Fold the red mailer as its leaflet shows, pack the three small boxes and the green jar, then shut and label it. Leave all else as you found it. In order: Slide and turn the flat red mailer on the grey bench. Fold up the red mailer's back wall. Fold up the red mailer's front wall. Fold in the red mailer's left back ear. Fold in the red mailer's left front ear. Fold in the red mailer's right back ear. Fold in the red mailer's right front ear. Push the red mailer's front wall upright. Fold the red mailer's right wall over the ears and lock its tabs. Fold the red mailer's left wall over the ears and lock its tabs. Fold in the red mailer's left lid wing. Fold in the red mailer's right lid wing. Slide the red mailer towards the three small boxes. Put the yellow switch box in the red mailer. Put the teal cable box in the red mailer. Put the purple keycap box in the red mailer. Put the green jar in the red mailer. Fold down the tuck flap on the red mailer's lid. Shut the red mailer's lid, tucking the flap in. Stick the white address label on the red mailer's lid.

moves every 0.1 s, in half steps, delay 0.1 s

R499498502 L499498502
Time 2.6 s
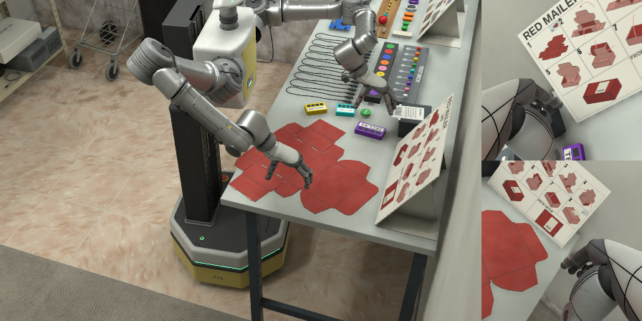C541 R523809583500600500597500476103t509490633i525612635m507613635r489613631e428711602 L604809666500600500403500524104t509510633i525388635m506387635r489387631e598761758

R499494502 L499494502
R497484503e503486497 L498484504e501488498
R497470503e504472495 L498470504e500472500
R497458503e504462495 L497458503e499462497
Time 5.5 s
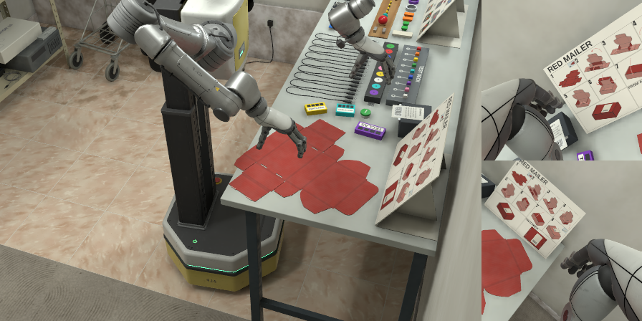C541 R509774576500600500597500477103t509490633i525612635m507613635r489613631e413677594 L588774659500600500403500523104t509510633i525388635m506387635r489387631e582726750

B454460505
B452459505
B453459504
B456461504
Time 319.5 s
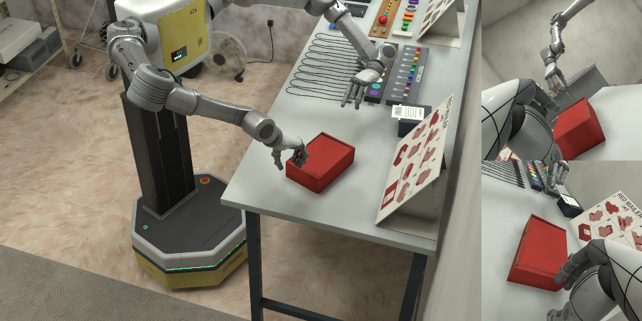C541 R525812603500600500590501544037t514524634i525578636m506578635r489578631e430714575 L587817684467582453546557569064t510504634i517394636m506453580r489457572e564757779

L503486510500464500500t502490500i500510500
L503488510500462500500t502491499i500510499
L503488510502462501500t502491500i500509500
L503488510502462501500t502491500i500510500
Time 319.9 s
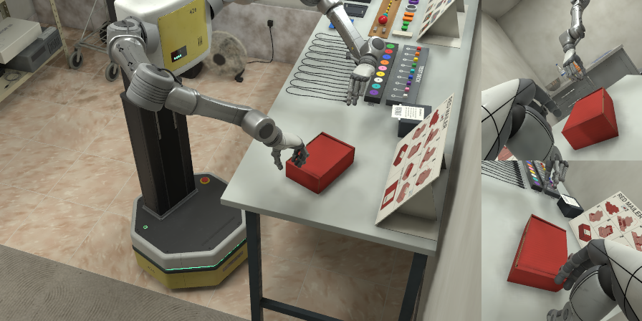C541 R524812603500600500590501544037t514524634i525578636m506578635r489578631e430714575 L588815686479583448527556578048t511494634i517405635m506453580r489457572e559754792

L503488508500462500500t502490500i500510500
L501488507500462500500t502490500i500511500
L501488509500462500500t502490500i500510500
L503488508501462498500t501491500i499511500
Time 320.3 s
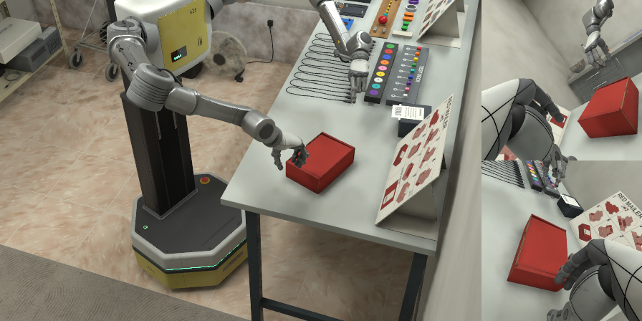C541 R524812603500600500590501544037t514524634i525578636m506578635r489578631e430714575 L590813688494583445503555583030t513482634i517418636m506453580r489457572e553752804

L504488506501462498500t501493500i499506500
L501488507502464501500t499502500i500503499
L500490506502464501500t500489498i502516496m500500498r500499498
L502490505501462498500t500501500i500502500m500499500r500499500
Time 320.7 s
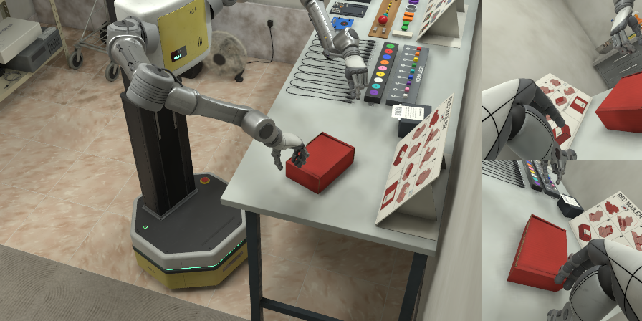C541 R524812603500600500590501544037t514524634i525578636m506578635r489578631e430714575 L592810689511584447477554581015t515474633i517431634m506453579r489456571e546759812

L504488506501462498500t500497501
L504488506501462498500t500502501i499492502r500500501
L502488505503462499500t500499500i499497500m500500501
L502488505503462499500i500499500
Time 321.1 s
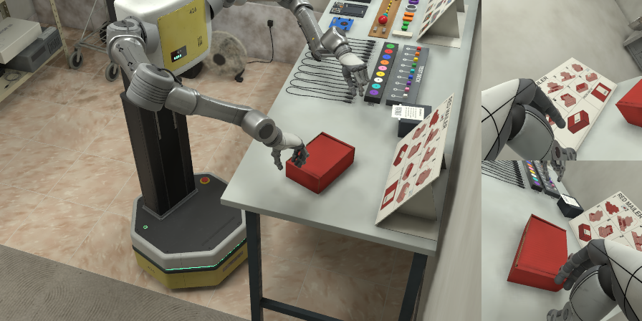C541 R524812603500600500590501544037t514524634i525578636m506578635r489578631e430714575 L594809691524585453457553573019t514474634i516425636m506452580r489456572e538773814

L505488504501462498500t500499500
L505490504500462500500
L504490502502462501500
L504488502503462499500
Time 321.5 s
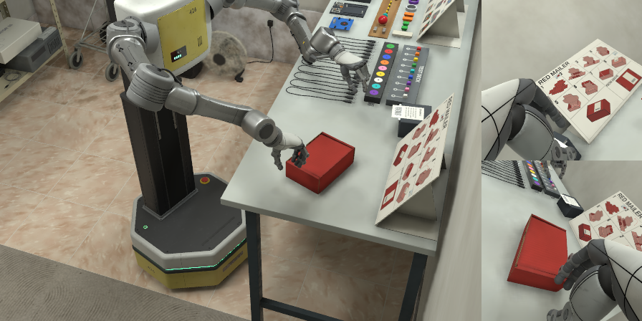C541 R524812603500600500590501544037t514524634i525578636m506578635r489578631e430714575 L596806693537586464435551556018t515473634i517425636m507453580r489456572e533785810

L502488501503464499500
L504488502503462499500
L504488500503462499500
L504488500503462499500e511534437
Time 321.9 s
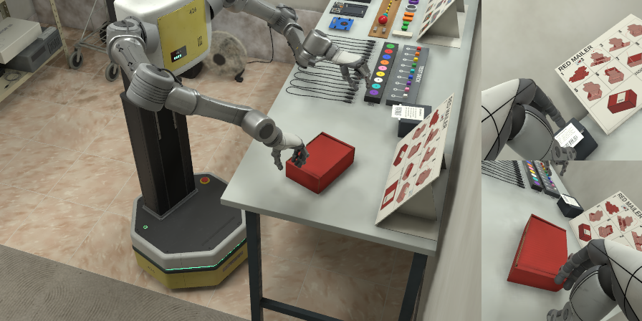C541 R524812603500600499590501544037t514524634i525578636m506578635r489578631e430714575 L598804695545586477422550537018t515473634i517425636m507453580r489456572e532795800

L504488500503462499500
L504490500503468499500
L502494496503482499500
hold
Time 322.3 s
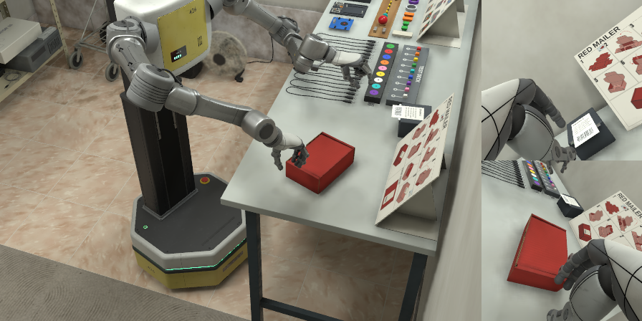C541 R524812603500600500590501544037t514524634i525578636m506578635r489578631e430714575 L599803696548587487416550522018t515473634i517425636m507453580r489456572e533800790

hold
hold
hold
hold
L499496497
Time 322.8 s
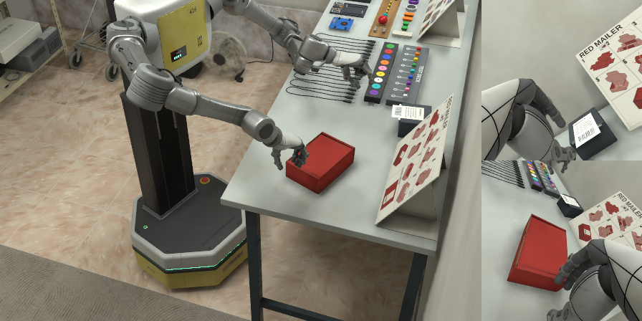C541 R524812603500600500590501544037t514524634i525578636m506578635r489578631e430714575 L599803695549586487416550522018t515473634i517425636m507453580r489456572e534801789

hold
hold
L512530498495500487500
L526560495492500473500
